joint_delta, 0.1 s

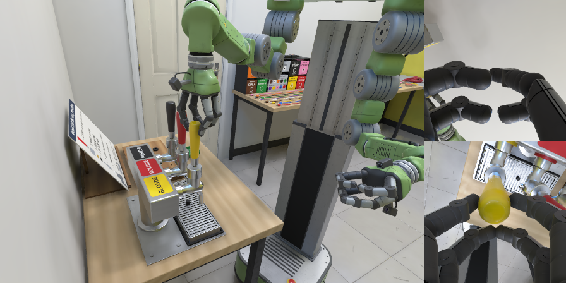R joints -13 36 64 12 121 147 -142, 622 -73 360, 0 0 -100, 9 -100 0, 27, tips 18 -22 147, 18 21 146, -18 6 142, -18 -6 142. L joints 40 -15 7 116 93 -78 -154, 522 280 285, 92 -36 -16, 40 85 35, 0, tips 0 0 147, 18 -11 108, -18 -11 108, -18 11 108. Torso joints 834. Base. Camera 1010 352 605, -64 -62 -45, -71 70 4

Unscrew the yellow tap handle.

R496503472536477529633501t500500500i500501500m500500499r500500499 Li500499501m500499500r500500501 B500500500
